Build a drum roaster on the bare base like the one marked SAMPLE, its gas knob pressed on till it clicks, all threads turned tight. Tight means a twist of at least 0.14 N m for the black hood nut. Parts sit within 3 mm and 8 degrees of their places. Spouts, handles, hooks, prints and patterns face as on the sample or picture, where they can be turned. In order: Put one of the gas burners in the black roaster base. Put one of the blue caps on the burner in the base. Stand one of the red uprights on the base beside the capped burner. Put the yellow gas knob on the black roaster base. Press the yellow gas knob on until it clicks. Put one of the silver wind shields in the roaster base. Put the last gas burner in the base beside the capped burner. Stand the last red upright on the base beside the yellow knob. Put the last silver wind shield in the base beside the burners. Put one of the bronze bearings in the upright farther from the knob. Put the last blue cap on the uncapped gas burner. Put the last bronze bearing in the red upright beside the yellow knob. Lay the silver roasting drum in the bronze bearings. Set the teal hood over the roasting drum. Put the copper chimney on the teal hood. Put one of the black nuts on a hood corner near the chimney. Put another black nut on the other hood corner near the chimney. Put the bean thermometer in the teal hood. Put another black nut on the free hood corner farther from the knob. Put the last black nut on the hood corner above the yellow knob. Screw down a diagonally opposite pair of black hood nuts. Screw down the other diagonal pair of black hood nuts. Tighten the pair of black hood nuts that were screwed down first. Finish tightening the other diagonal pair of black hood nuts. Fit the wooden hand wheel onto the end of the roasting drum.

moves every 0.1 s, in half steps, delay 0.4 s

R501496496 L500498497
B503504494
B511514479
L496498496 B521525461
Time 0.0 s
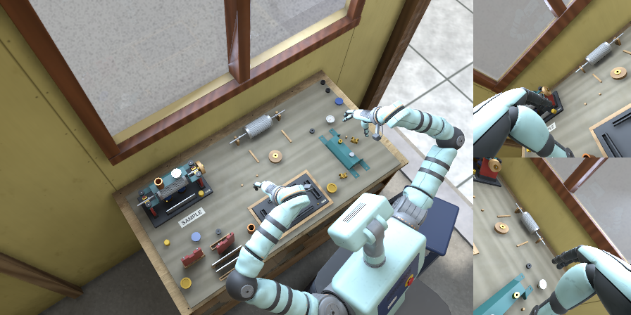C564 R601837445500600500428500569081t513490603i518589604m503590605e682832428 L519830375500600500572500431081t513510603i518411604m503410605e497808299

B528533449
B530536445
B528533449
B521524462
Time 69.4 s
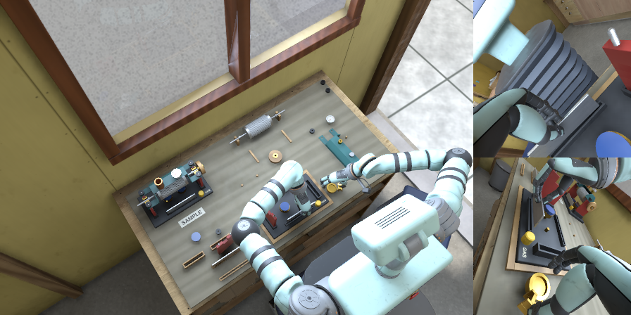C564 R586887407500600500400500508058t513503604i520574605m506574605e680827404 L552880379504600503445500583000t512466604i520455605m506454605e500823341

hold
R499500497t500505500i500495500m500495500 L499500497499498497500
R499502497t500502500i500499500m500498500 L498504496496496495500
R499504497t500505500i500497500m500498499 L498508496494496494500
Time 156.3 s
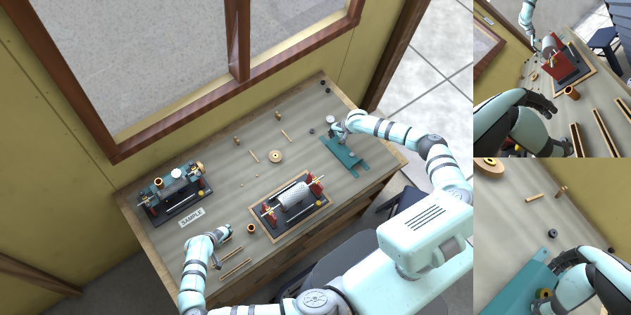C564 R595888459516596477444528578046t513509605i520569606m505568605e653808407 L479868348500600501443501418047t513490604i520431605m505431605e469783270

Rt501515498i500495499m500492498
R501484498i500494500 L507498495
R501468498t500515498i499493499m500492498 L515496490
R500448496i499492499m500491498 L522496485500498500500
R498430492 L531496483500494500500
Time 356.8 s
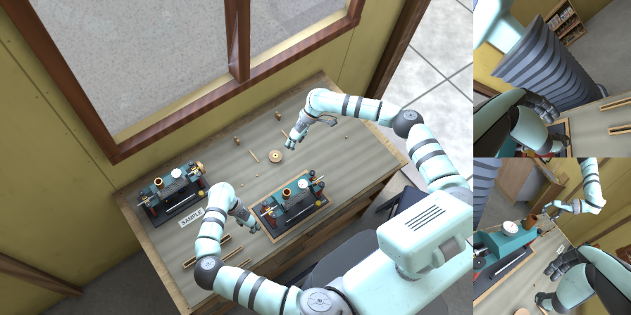C564 R545840431500600499421499438027t513519604i520559605m505559605e626783415 L499860357500600500408500539028t513481605i520440606m505440605e476789304

R497498505 L469508482502440501500
R499496502e485508491 L469508482502442501500
Re490508494 L469510482501450498500
L469510482501460498500
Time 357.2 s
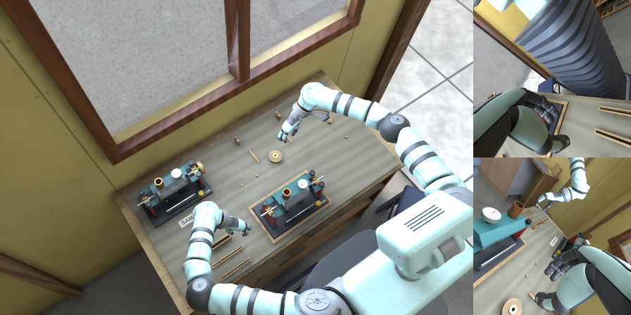C564 R539840437500600499418500442027t513519604i520559605m505559605e616784412 L491863353500600499400500491028t513481605i520440606m505440605e472789290

L471508485500478500500
L479506488
L488502493
L495498497
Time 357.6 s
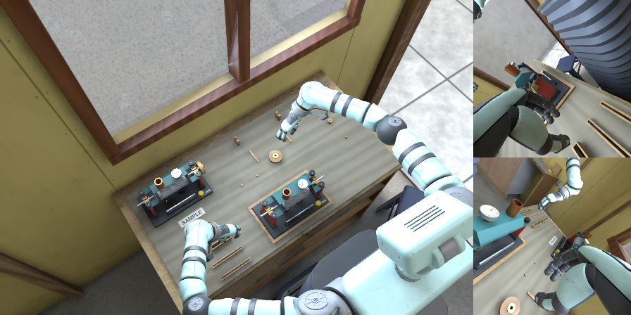C564 R539840438500600500418500442027t513519604i520559605m505559605e614785411 L484866349501600500412501452028t513481605i520440606m505440605e470788278

hold
hold
hold
hold
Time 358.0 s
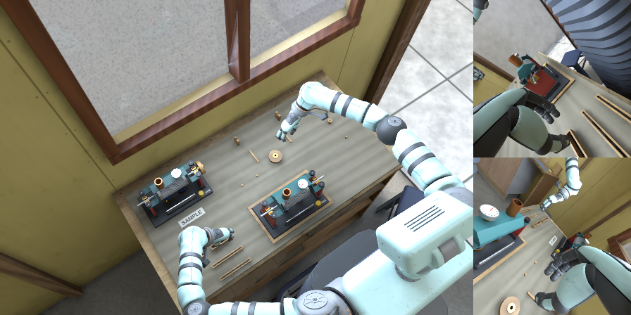C564 R539840438500600500418500442027t513519604i520559605m505559605e614785411 L479868347501600500415501447028t513481605i520440606m505440605e470788275

R505496499 L504496500
R506496497 L506496501
hold
R505498499
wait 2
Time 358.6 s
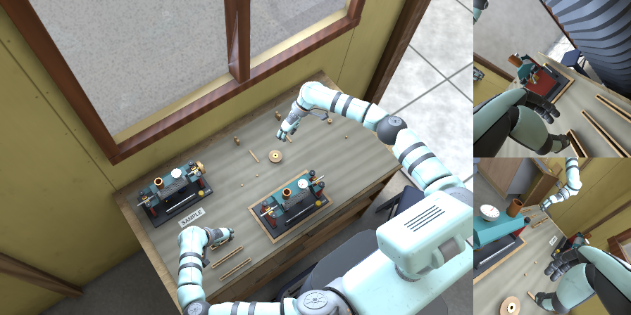C564 R539840438500600500418500442027t513519604i520559605m505559605e614785411 L479867347501600500415501447028t513481605i520440606m505440605e470788275

hold
R504494498 L503494499
Re501508503 Le497502501
Re503514506 Le494506499
Re506516510 Le493512496
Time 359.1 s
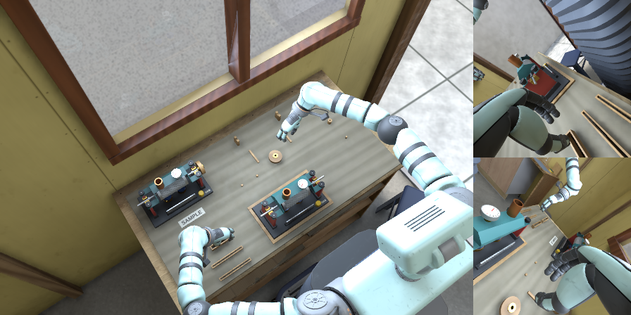C564 R539840438500600500418500442027t513519604i520559605m505559605e614785411 L480867347501600500415501447028t513481605i520440606m505440605e470788275

Re506516510 Le494512494
R503494499e507518511 Le494512494
Re506518513 L501494498e492514493
Re506520513 Le492518493
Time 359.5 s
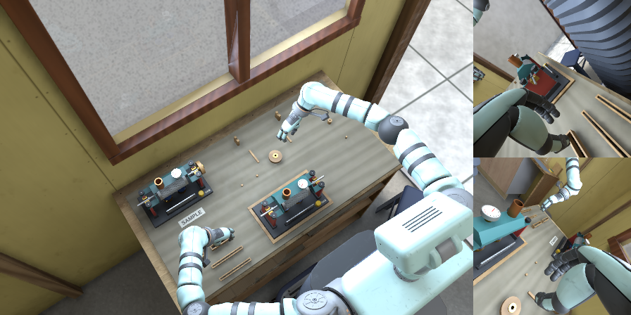C564 R539840438500600500418500442027t513519604i520559605m505559605e615786412 L480867347501600500415501447028t513481605i520440606m505440605e469789274

Re506520513 Le494516494
Re505522512 Le494516494
Re503522511 L503496499e496518495
Re501520510 Le495518497
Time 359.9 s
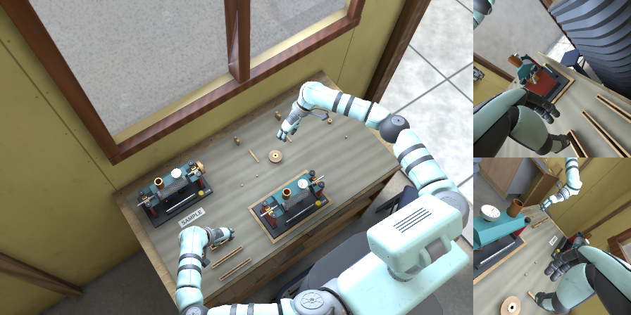C564 R539840438500600500418500442027t513519604i520559605m505559605e618790415 L480867347500600500415500447028t513481605i520440606m505440605e468791273

R504496498e501518510 Le497516498
Re500516507 L503498499e497514498
R503498499e499512506 Le497512501
Re495510504
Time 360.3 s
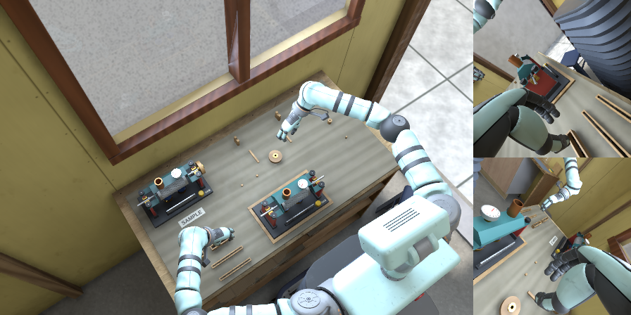C564 R539840438500600500418500442027t513519604i520559605m505559605e620795418 L479867347500600500415500447028t513481605i520440606m505440605e467795271

hold
hold
hold
hold
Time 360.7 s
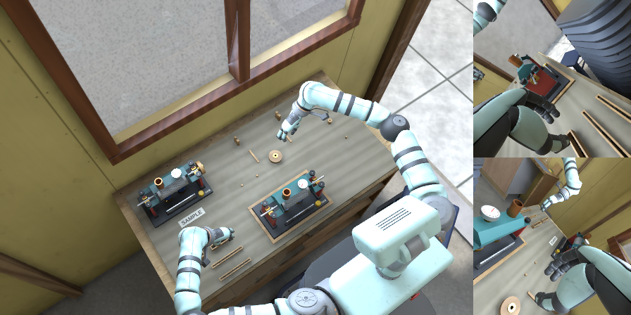C564 R539840438500600500418500442027t513519604i520559605m505559605e621797420 L480867347500600500415500447028t513481605i520440606m505440605e466797270

hold
R501502498t500499501i500501500m500501500
R496510502500502500500t500493501i500507500m500507500
R491520507500508500500t500488500i500512500m500512500
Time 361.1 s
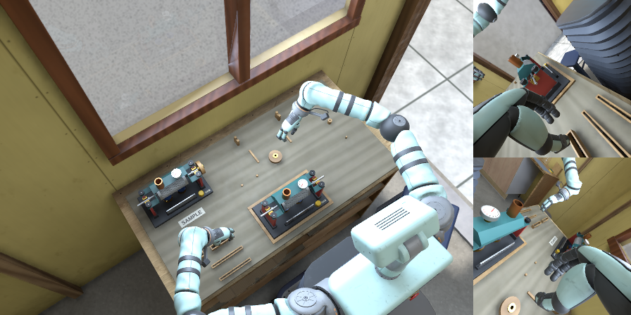C564 R539840438500600500418500442027t513519604i520559605m505559605e621798421 L480867347501600500415501447028t513481605i520440606m505440605e466798270

R488528509500524500500t500484500i500517500m500516500
R485536510500540500500t500482500i500518500m500518500
R484548511502552501500
R484558511502560501500
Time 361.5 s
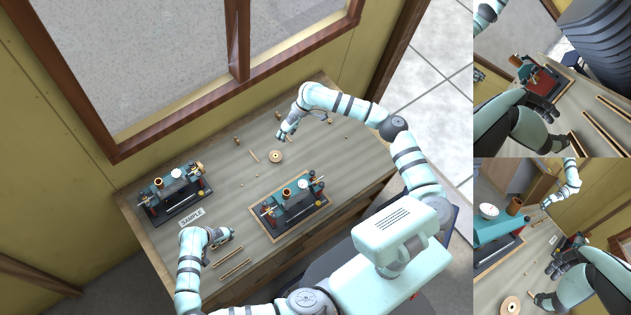C564 R538842439500600500417500444034t512516605i520562605m505563605e621799420 L480867347501600500415501447028t513481605i520440606m505440605e466798270

R487562511502564501500
R490564508501564503500
R494566503499566502500e493492500
R497566501500566500500
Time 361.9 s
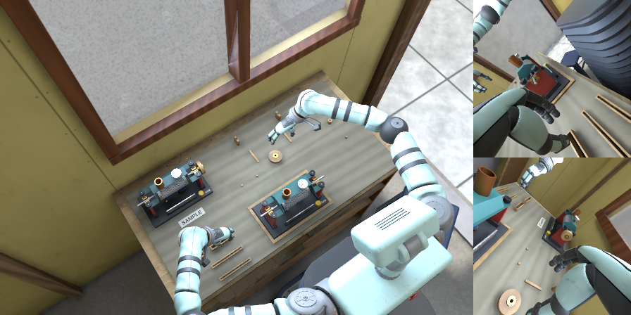C564 R534851441501600500404501473071t512498605i520582606m505581606e622802421 L480867347501600500415501447028t513481605i520440606m505440605e466798270

R499564502502564501500
R500562500502560501500
R501562498502552501500
R501560498502540501500 L503498499
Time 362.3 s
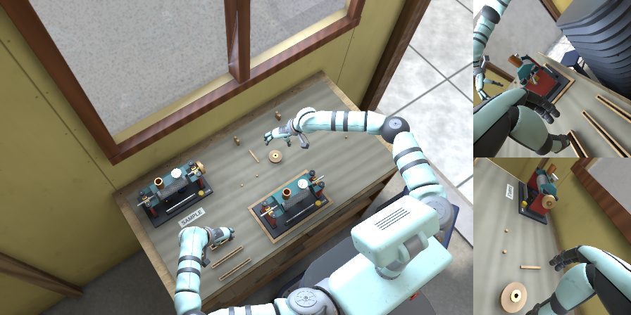C564 R532866443501600499403501522074t512496605i520582605m505583606e623802421 L480867347501600500415500447028t513481605i520440606m505440605e466798270

R503548499500524500500
R504532500
R503518499
R503506499
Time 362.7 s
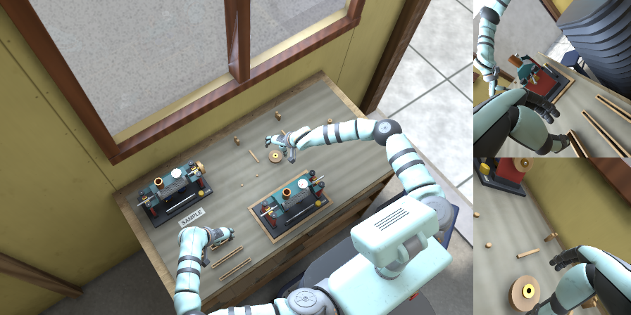C564 R531881443500600500420500560074t512496605i520582605m505583606e617803419 L479867347501600500415501447028t513481605i520440606m505440605e466798270

hold
hold
R504500498t500504500i500496500m500496500
R504506498
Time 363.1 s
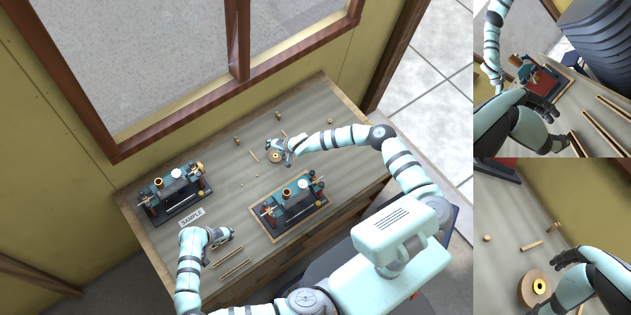C564 R531888443500600500424500565074t512496605i520582605m505583606e614809418 L479867347501600500415501447028t513481605i520440606m505440605e466798270

R504508498i500496500m500496500
R501508498t500501500i500499500m500499500
R501508498t500512501i500494501m500494500
R502508497t500501500i500499500m500499500
R504508498t501512500i500494500m500493499
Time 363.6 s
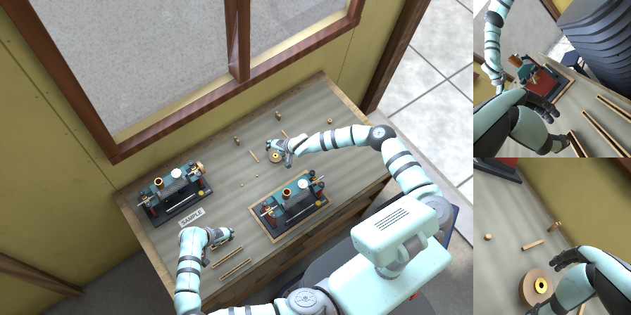C564 R531889443500600500424500565068t513499605i520579606m505580605e614810418 L479867347501600500415501447028t513481605i520440606m505440605e466798270

R504508498t500495499i500502499m500502500
R504508498
R503504499
Ri500502500
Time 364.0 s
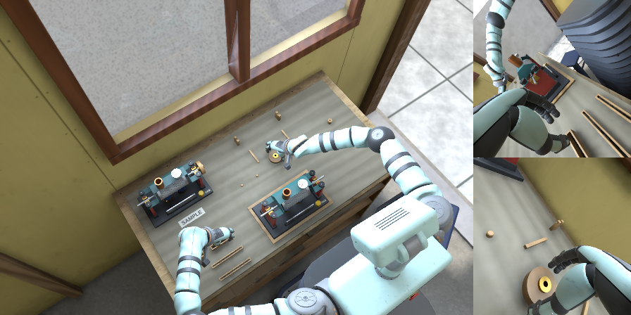C564 R531891443500600500424500565057t513506606i520575606m505576606e614812417 L479867347501600500415501447028t513481605i520440606m505440605e466798270

hold
hold
Ri500499500m500499500
Rt500504500i500495500m500495500
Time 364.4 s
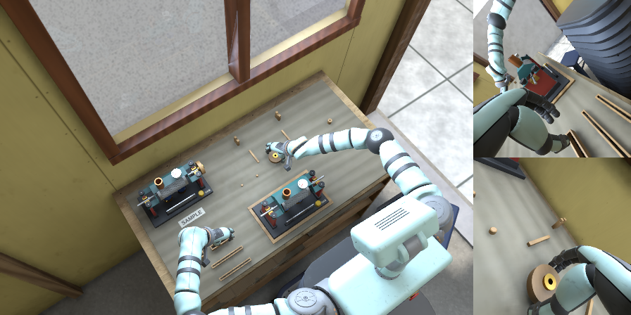C564 R531893443500600500424500565062t513502605i520577605m505577606e613813417 L479867347501600500415501447028t513481605i520440606m505440605e466798270

hold
Rt500504500i500495500m500495500
Rt500504500i500495500m500495500
Rt500504500i500495500m500495500
Rt500504500i500495500m500495500
Rt500499500i500499500m500499500
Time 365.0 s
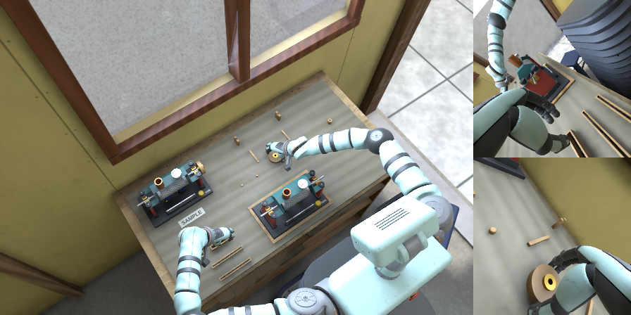C564 R531893443500600500424500565057t513504605i520573605m505574606e613813417 L479867347501600500415501447028t513481605i520440606m505440605e466798270

Rt500506500i500497500m500497499
Rt501514499i499495499m500495498
Rt501518498i499493499m500493498
R503488499i499493500
R503474499t501517498i500490500m500491499
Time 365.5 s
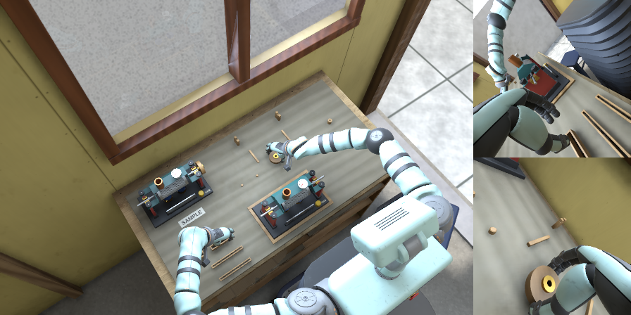C564 R531893443500600500424500565052t513505605i520570605m505570606e613813417 L479867347501600500415501447028t513481605i520440606m505440605e466798270

R505466499494508510500
R507464500485518521500
R512462500474526531500i499490499
R514460499467532536500
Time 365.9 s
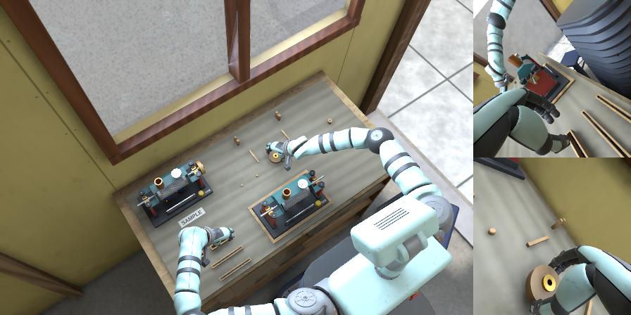C564 R531892443500600500424500565049t513508604i520570605m505569605e614813417 L479867347501600500415501447028t513481605i520440606m505440605e466798270

R520462498463534539500e557504510
R525464496460532537500
R530466492456530535500
R534470490455530534500
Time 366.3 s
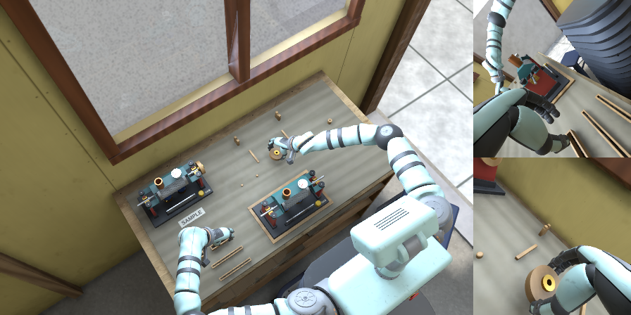C564 R532884443482597487435498576048t513508604i521569606m505569605e621811419 L479867347501600500415501447028t513481605i520440606m505440605e466798270

R538476487450528533500
R539482486448524532500
R540486484448520529500
R542490483444518527500
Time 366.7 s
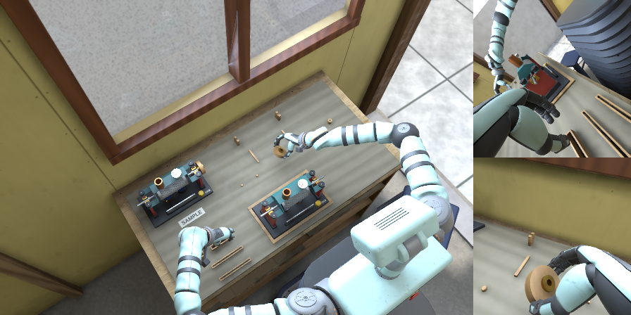C564 R536876441451581467456509589048t513508604i520569606m505568605e635812421 L479867347501600500415501447028t513481605i520440606m505440605e466798270

R541492482443516526500
R541494482444512525500
R545494478443508526500
R554492476443506526500
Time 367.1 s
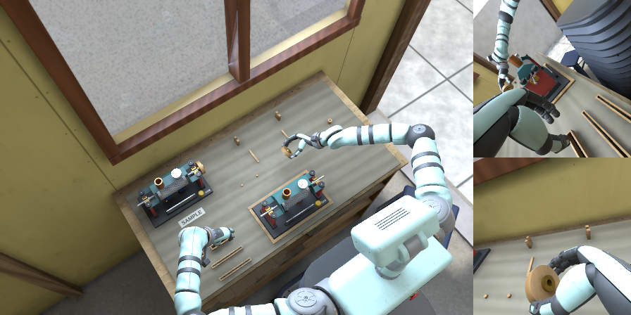C564 R543872438428550451467536587048t513508604i520569606m505568605e648814420 L480867347501600500415501447028t513481605i520440606m505440605e466798270

R570490467459502518500
R588490457483500509500
R595492449
R595496445499498502500
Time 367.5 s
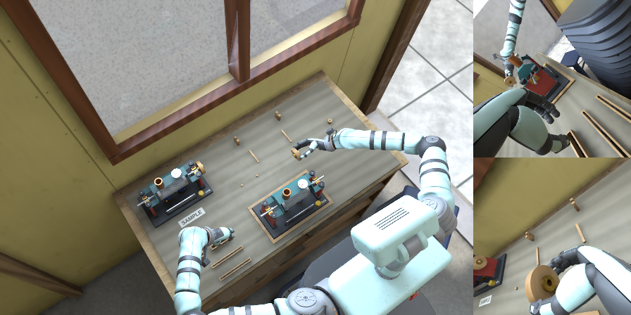C564 R553870434417512445464564568048t513508604i520569606m505568605e660825415 L480867347501600500415501447028t513481605i520440606m505440605e466798270

R579502445
R558508446
R526508455
R497504470e503512490
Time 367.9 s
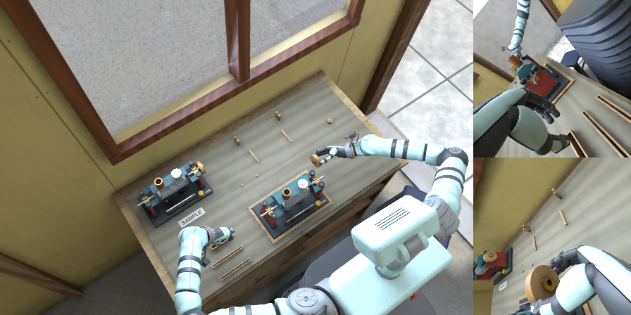C564 R572868425416501446461570560048t513508604i520569606m505568605e678828405 L480867347501600500415501447028t513481605i520440606m505440605e466798270

R485500482
R491498492
hold
hold
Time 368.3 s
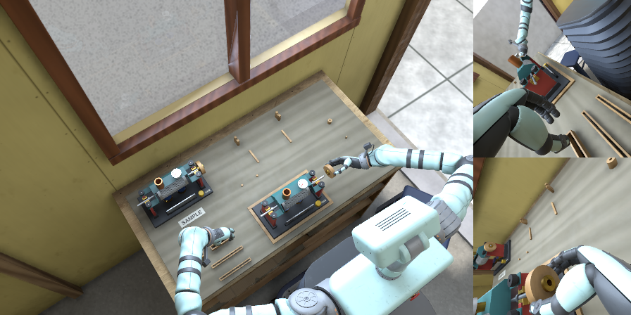C564 R581870415416500445461570560048t513508604i520569606m505569605e690827397 L480867347501600500415500447028t513481605i520440606m505440605e466798270

R502496497
hold
R499498497
R497498494499504502500
R496498491499506502500
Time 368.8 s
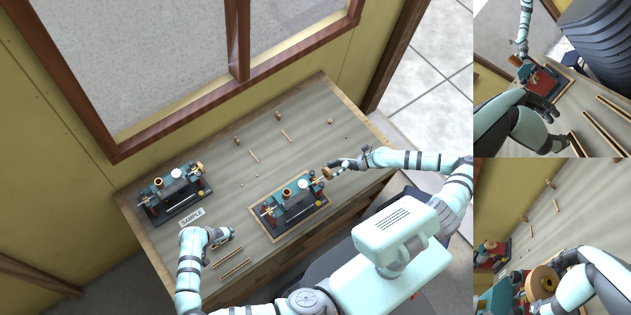C564 R579870414417500445461570559048t513508604i520569606m505569605e689828397 L480867347501600500415500447028t513481605i520440606m505440605e466798270

R493498491
R492498493
R492496493
R495496492
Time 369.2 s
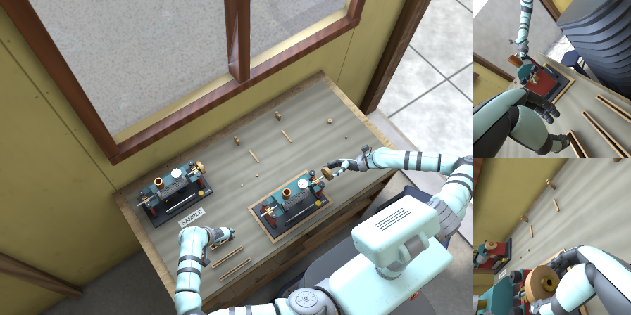C564 R579870413416499446461570560048t513508604i520569606m505569605e689828397 L480867347501600500415500447028t513481605i520440606m505440605e466798270

hold
hold
hold
R498496496t503524496i498487498m500488497
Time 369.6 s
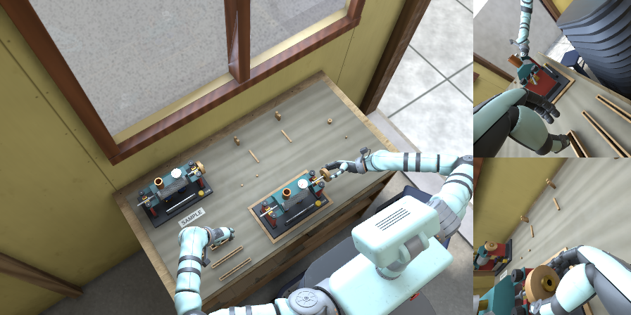C564 R577870412415499447462570560048t513508604i520569606m505569605e688828397 L480867347500600500415500447028t513481605i520440606m505440605e466798270

R492496493501498498500t503528495i498485498m500487497
R489496491t503529494i498484497m500486496
R491496492501498498500m500486497
hold
hold
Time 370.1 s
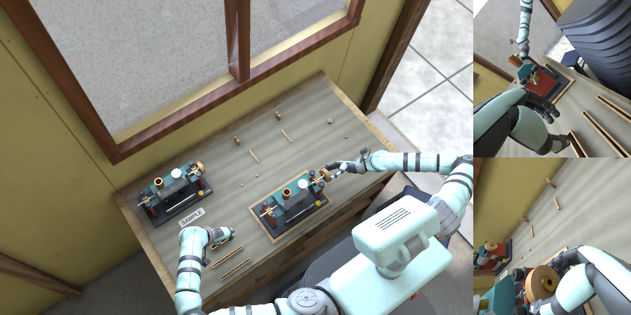C564 R577870412415499447462570560048t513508604i520569606m505568605e688828398 L480867348500600500415500447028t513481605i520440606m505440605e466798270

hold
R499496495t502524496i499487498m500489498
R501496498t501509500i499495500m500496500
Rt500499500i500501500m500501500
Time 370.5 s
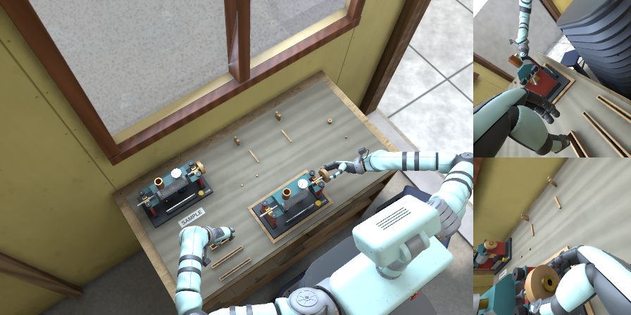C564 R576870411416500446462570560047t513508604i520568605m505568605e687827399 L480867348500600500415500447028t513481605i520440606m505440605e466798270

Rt500499500
Rt500498500i500502500m500502500
R501498498t500498500i500502500m500502500
R511496502t500495500i500505500m500505500
R518494506499502502500t500494500i500507500m500507500
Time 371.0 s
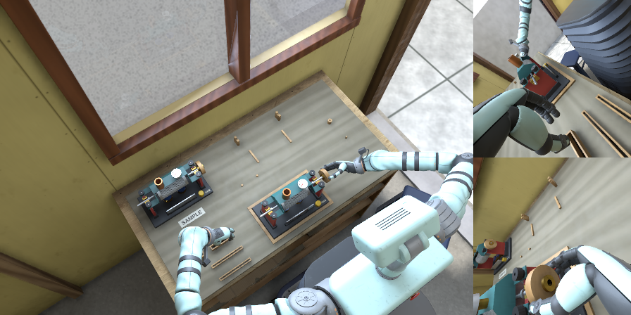C564 R576870411416501446462570560049t513507604i520569605m505569605e687827399 L480867347501600500415500447028t513481605i520440606m505440605e466798270

R518496508t500496500
R517498507499502502500i500503500
R511496504
R506498501
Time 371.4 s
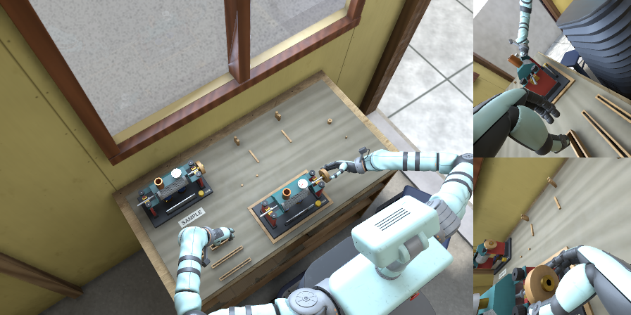C564 R578870412416500446462570560057t513503604i520573605m505573605e688827398 L480867347501600500415501447028t513481605i520440606m505440605e466798270

Rt500501500
hold
hold
hold
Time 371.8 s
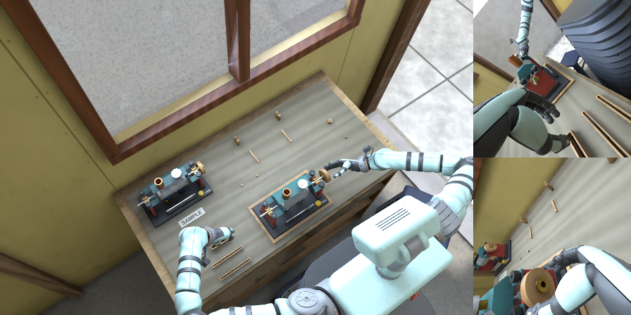C564 R580870413415499447462570560065t513500604i520578605m505577605e690828396 L480867347501600500415500447028t513481605i520440606m505440605e466798270

hold
R498498499
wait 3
R503496499t500506500i500494500m500494500
R503494499503500499500t500512500i500489500m500489500
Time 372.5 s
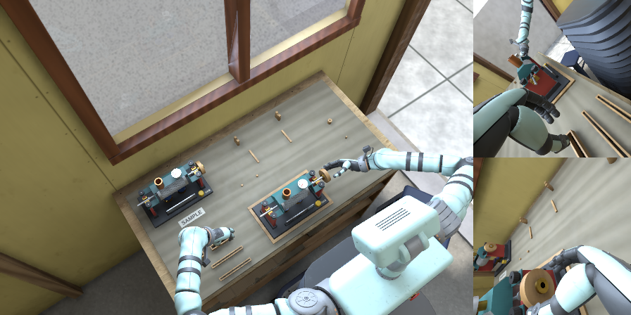C564 R580870413415499447462570560064t513501604i520578605m505577605e690828396 L480867347501600500415500447028t513481605i520440606m505440605e466798270

Rt500512500i500488500m500488500
Rt500511500i500489500m500489500
Rt500506500i500497500m500497500
Rt500499500i500498500m500498500
Rt500502500i500498500m500498500
Rt500508498i499494499m500494498
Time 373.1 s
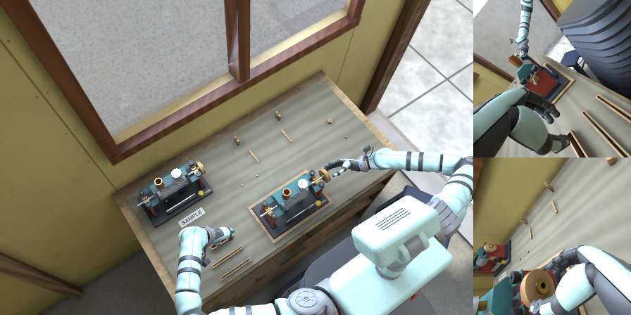C564 R580870413415500447462570561046t513510605i520569605m505569605e690827396 L480867347501600500415500447028t513481605i520440606m505440605e466798270

Rt500502500i500498500m500498500
Rt500505499i500497499m500497499
Rt500498501i500501501m500501501
R496498495i500501500
R492498493
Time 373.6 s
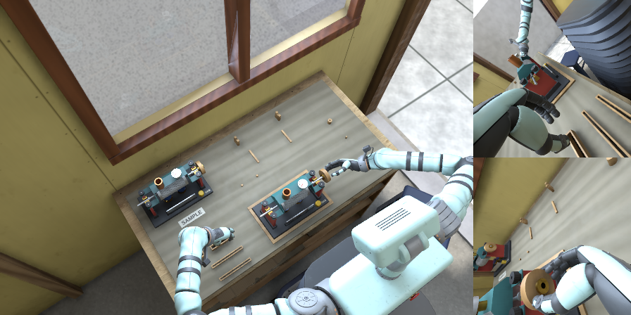C564 R580870414415500447462570561033t513516604i520562605m505562605e690827396 L480867347501600500415500447028t513481605i520440606m505440605e466798270

R491496492
R491496492
R490496489
R487496487m501501500
R483496485
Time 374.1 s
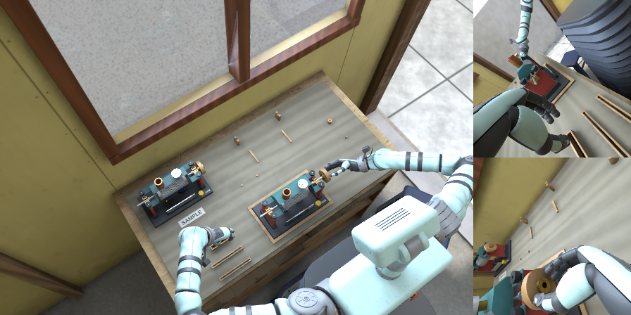C564 R579870413415500447462570561031t513517605i520561605m505561605e690827397 L480867347501600500415500447028t513481605i520440606m505440605e466798270

R481496484
R481496484t499500500m500502501
R481496484500500500500
R481498484i500501501
